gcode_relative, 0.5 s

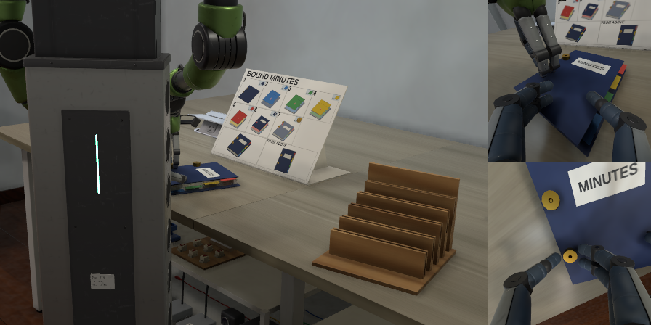R 446 -69 46, -2 -1 -100, -97 -24 2, 25, tips 0 -22 146, 12 21 147, -12 21 146. L 340 -83 42, 84 -40 -37, -48 -86 -15, 50, tips 0 34 145, 12 -33 147, -12 -33 147. Base. Camera -1341 -254 565, 96 -1 -28, -1 -100 2

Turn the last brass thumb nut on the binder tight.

T1 G91 G1 X-0.7 Y0.0 Z-0.9 A0.1 B0.5 C-12.1 S0.3
T1 M100 (thumb) 0.0 11.5 -4.9
T1 M100 (index) 0.0 -8.3 -2.9
T1 M100 (middle) 0.0 -8.2 -3.0
T2 G91 G1 X0.0 Y0.0 Z0.0 A0.0 B0.0 C0.0 S56.3
